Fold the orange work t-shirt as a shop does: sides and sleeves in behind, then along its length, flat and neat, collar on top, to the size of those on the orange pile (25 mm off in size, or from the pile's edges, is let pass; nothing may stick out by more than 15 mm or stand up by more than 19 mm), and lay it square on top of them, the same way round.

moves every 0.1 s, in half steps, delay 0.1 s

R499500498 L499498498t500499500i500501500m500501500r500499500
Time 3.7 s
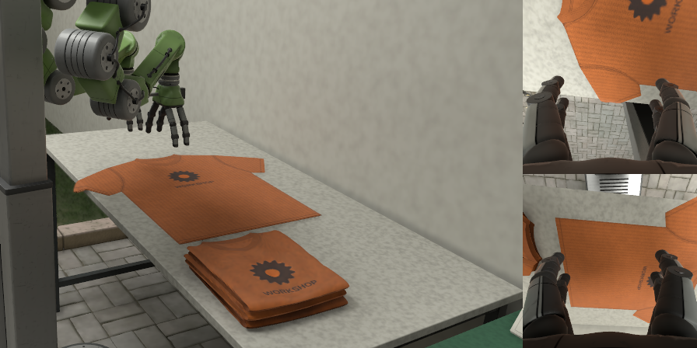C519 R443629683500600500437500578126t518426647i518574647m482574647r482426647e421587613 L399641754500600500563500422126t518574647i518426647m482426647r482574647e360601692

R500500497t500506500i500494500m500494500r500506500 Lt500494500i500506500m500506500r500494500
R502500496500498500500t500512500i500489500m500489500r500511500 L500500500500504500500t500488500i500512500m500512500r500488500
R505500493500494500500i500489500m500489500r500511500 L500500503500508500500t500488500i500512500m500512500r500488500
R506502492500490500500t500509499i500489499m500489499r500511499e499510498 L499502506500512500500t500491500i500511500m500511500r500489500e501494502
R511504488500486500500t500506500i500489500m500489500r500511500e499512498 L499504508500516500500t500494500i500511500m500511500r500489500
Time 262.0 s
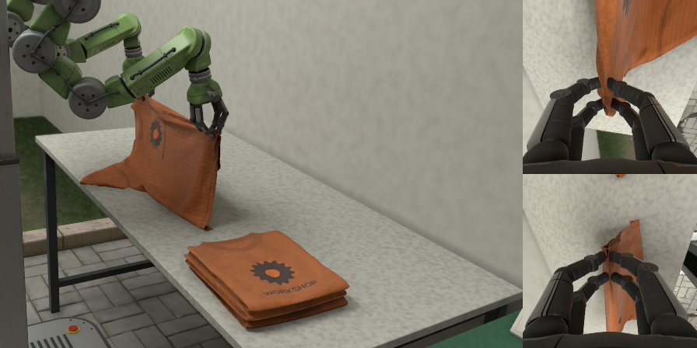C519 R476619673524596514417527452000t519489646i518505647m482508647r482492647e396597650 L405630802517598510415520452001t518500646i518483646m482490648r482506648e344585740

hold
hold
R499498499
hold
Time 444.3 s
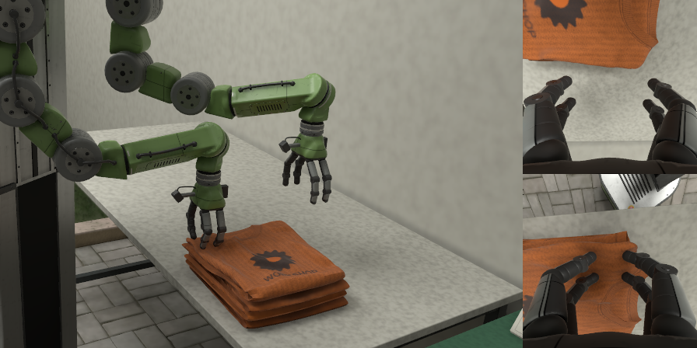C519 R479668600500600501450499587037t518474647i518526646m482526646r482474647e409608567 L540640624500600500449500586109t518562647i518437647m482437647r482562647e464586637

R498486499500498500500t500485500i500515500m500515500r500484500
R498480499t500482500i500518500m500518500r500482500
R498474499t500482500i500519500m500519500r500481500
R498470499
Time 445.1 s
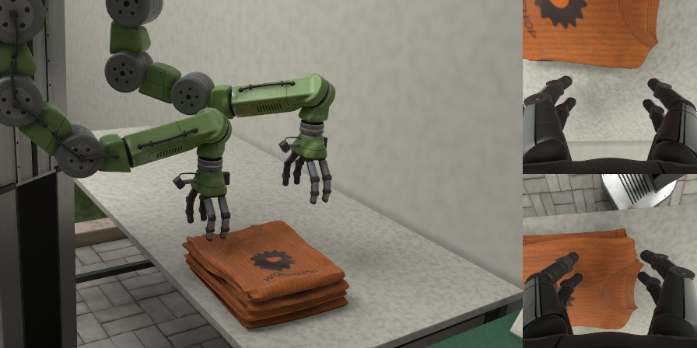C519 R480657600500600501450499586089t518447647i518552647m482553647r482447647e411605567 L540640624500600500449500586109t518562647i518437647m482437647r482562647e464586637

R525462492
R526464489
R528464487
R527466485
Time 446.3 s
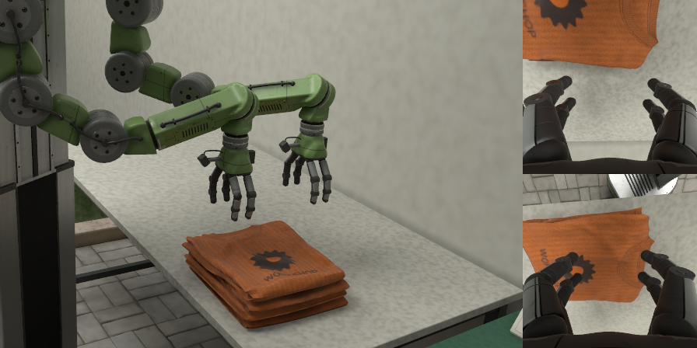C519 R493642594500600501449499586089t518447647i518553647m482553647r482447647e423597569 L540640624500600500449500586109t518562647i518437647m482437647r482562647e464586637

R498498499
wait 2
R498500499 L495500497
R498502499 L495502497
R496506499 L493506496
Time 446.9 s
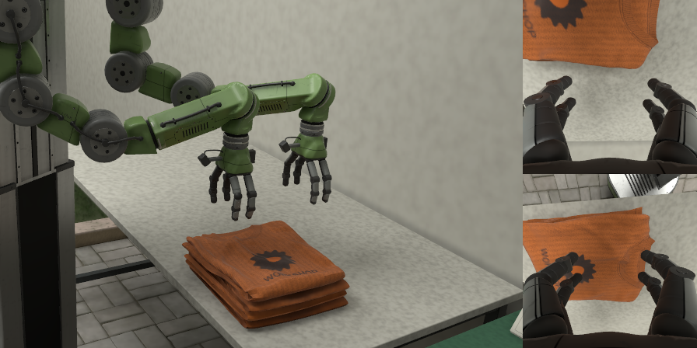C519 R494643594500600501450499586089t518447647i518553647m482553647r482447647e423597569 L540640624500600500449500586109t518562647i518437647m482437647r482562647e464586637

R495510497 L490510494
R495514495 L487514491
R497516495 L487518491
R497520495 L485522489
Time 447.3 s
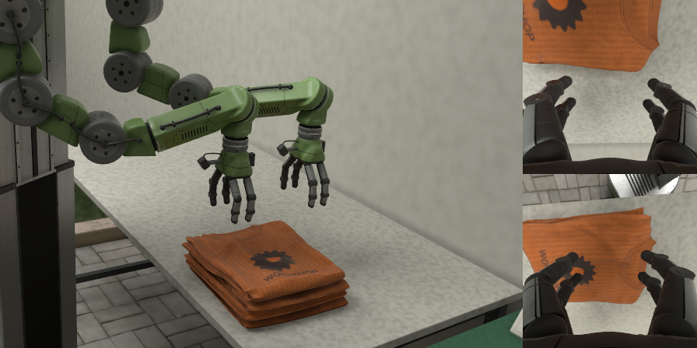C519 R493645594500600501450499586089t518447647i518553647m482553647r482447647e422598568 L538643622500600500449500586109t518562647i518437647m482437647r482562647e462588636

R497526495 L483528488
R494530493 L481532488
R494532491 L481536488
R494536491 L480538486
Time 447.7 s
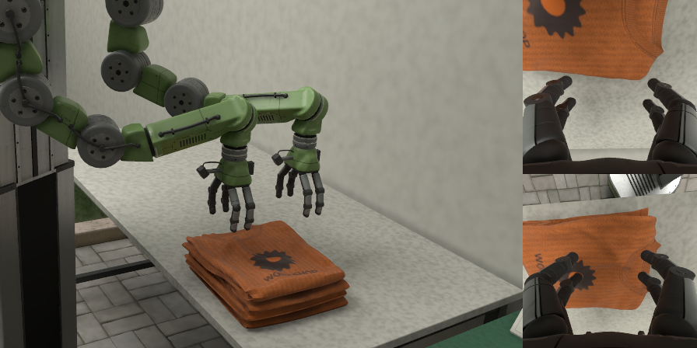C519 R493651593499600500450499586089t518447647i518553647m482553647r482447647e421600567 L535649620500600500449499586109t518562647i518437647m482437647r482562647e459591636

R494536491 L480540486
R496536491 L483540488
R496536491 L485540489
R496536493 L487536491
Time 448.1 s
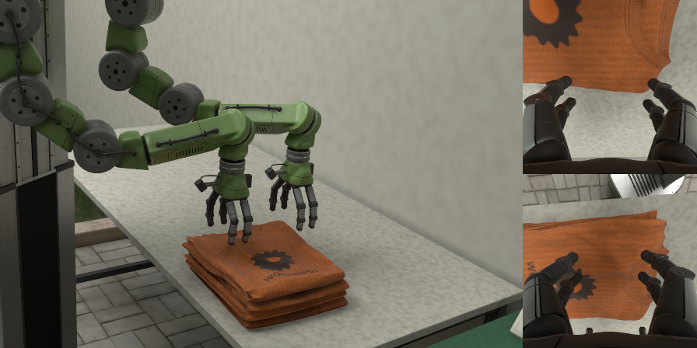C519 R492659591499600500450499586089t518447647i518553647m482553647r482447647e419603566 L532658618500600501449499586109t518562647i518437647m482437647r482562647e457594636

R497532495 L490532494
R495528497 L493528496
R496524499 L495524497
R498518500 L496520499
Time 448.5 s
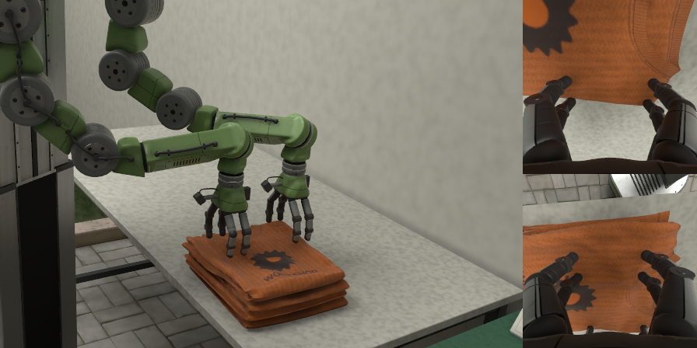C519 R492666590499600500450499586089t518447647i518553647m482553647r482447647e419604566 L530665616500600500449499586109t518562647i518437647m482437647r482562647e456596635

R498516500 L496516501
R498510499 L498510499
R498506499 L498504499
hold
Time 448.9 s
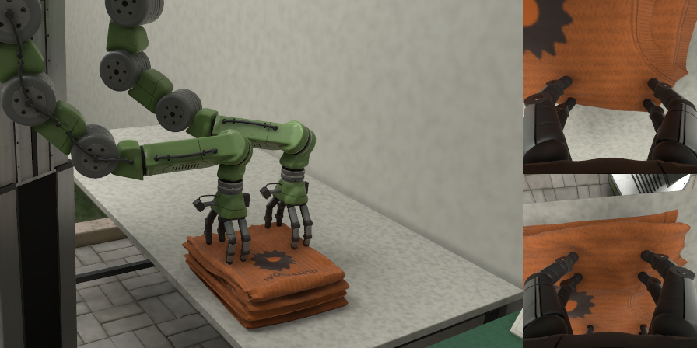C519 R492669590500600500450499586089t518447647i518553647m482553647r482447647e419605566 L530669616500600500449500586109t518562647i518437647m482437647r482562647e456597635

R496500499500498500500
R493498498 L496498499
R493498496500496500500
R493500496500496500500 L495498497500498500500
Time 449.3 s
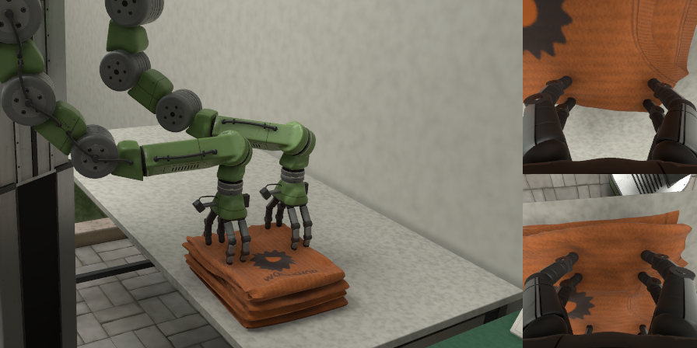C519 R492669590499600500449499586090t518447647i518553647m482553647r482447647e418605566 L530669616500600500449500586109t518562647i518437647m482437647r482563647e456597635

R493500496500496500500 L495498497
R493498496500496500500 L493498498500498500500
R493498496500496500500 L493498498500496500500
R493498498500496498500
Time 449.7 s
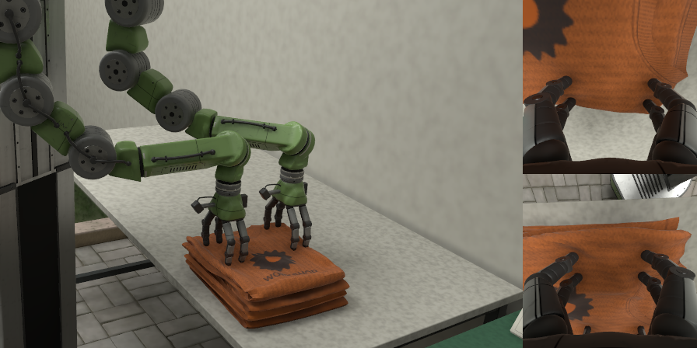C519 R491669589499600500446499584090t518447647i518553647m482553647r482447647e417605565 L530669616500600500448500585109t518562647i518437647m482437647r482563647e455597635

R493498498500496498500 L495500497
R493500498
R495500497500498500500
hold
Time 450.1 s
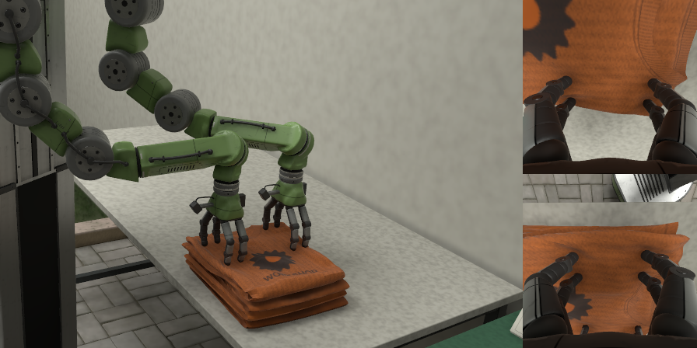C519 R490669589500600500444500583090t518447647i518553647m482553647r482447647e416606565 L529669616500600500447500585109t518562647i518437647m482437647r482563647e455597635

R498498499
R498496499 L496496499
R498492499 L496492499
R498488499 L498486499
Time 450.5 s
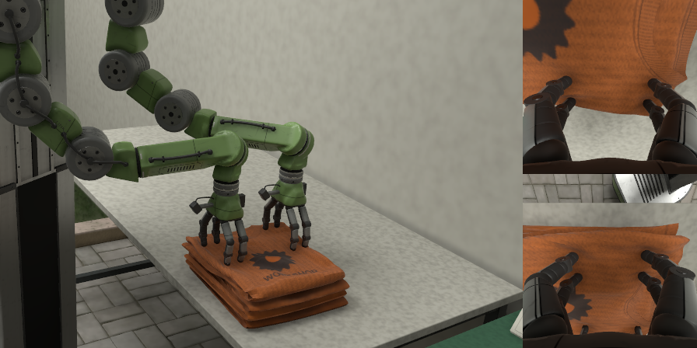C519 R490669589500600500444500583090t518447647i518553647m482553647r482447647e416606565 L529668616500600500447500585109t518562647i518437647m482437647r482563647e455597635

R498482499 L498480499
R498476500 L498474499
R498470500 L498470500
R498466499 L502464500
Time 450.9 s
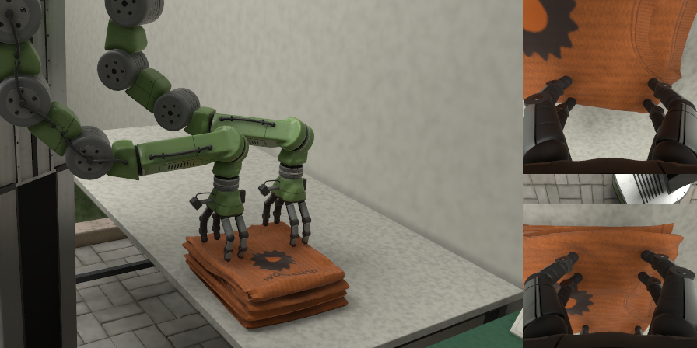C519 R490665589500600500444500583090t518447647i518553647m482553647r482447647e416605565 L529664616500600500447500585109t518562647i518437647m482437647r482563647e455596636

R500462498 L502462500
R503458497500502500500 L508458500
R508456498500504500500 L515456501
R510458498500504502500 L520456499500502500500
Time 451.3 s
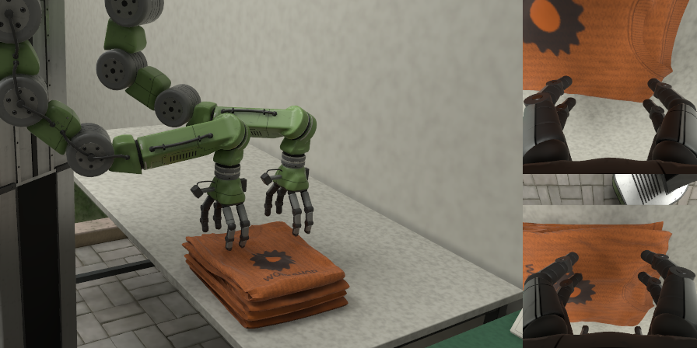C519 R491657589500600500444500583090t518447647i518553647m482553647r482447647e418603565 L531656616500600500447500585109t518562647i518437647m482437647r482563647e457592635

R511460495500504502500 L523458501e528486495
R513462495500504500500 L522462499500502500500e528488495
R511466495 L524464496
R511468493500502500500 L526466496500502500500
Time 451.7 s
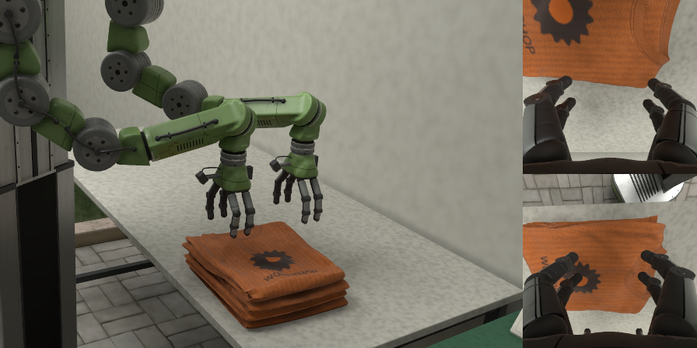C519 R494649588500600500447500585090t518447647i518553647m482553647r482447647e421599566 L536648616500600500448500585109t518562647i518437647m482437647r482563647e462589634

R512470491500504500500 L526468496
R513472493 L525472494
R511478493500502500500 L521478495500502500500
R509484494 L517482496
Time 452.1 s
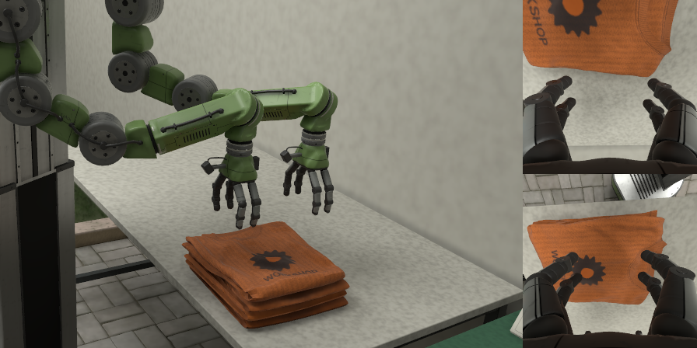C519 R497643587500600500448499586090t518447647i518553647m482553647r482447647e424596566 L542642615499600500449500586109t518562647i518437647m482437647r482563647e468585633

R507486496 L514486497
R503490497 L510490498
R500494498500502500500 L503494497
hold
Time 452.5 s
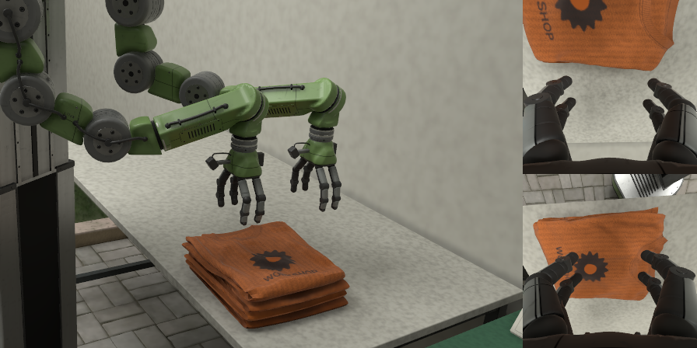C519 R499641586500600501449499586090t518447647i518553647m482553647r482447647e426595566 L545640614499600500449500586109t518562647i518437647m482437647r482563647e470584632

R498498499
hold
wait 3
R495498497
hold
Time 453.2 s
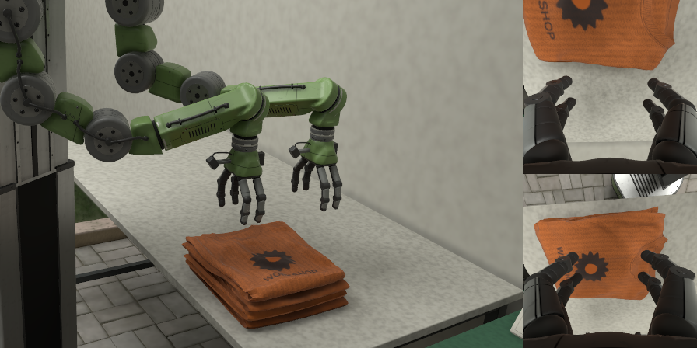C519 R499641586499600501449499586090t518447647i518553647m482553647r482447647e426595566 L545640614499600500449500586109t518562647i518437647m482437647r482563647e470584632

hold
hold
R495500497t500498500i500502500m500502500r500498500 L499500502t500496500i500501500m500501500r500498500
R493500496500498498500t500493500i500508500m500508500r500493500 L497500505t500491500i500507500m500507500r500492500
R486500493t500490500i500510500m500510500r500490500 L498504507t500488500i500510500m500510500r500489500
